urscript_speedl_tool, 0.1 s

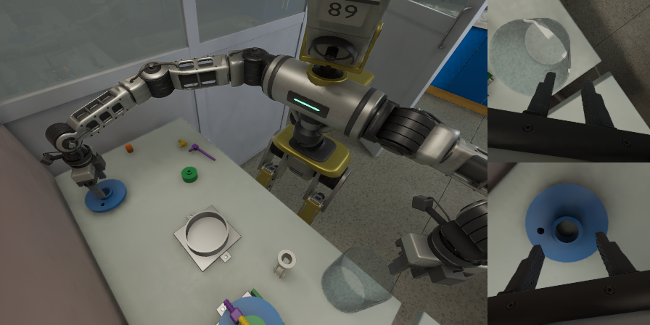R -440 613 423, 0 100 1, -34 -1 94, 68. L 358 487 137, 0 100 0, 99 0 -15, 36. Base. Camera 684, 3 75 66, 100 -4 0

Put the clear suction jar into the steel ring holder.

speedl(in_tool([0.001, -0.001, 0.005, 0.00, 0.00, 0.00]), a=5) # right
rq_move(96) # right
speedl(in_tool([0.000, 0.000, 0.000, 0.00, 0.00, 0.00]), a=5) # left
rq_move(172) # left
set_base([0.000, 0.000, 0.00])
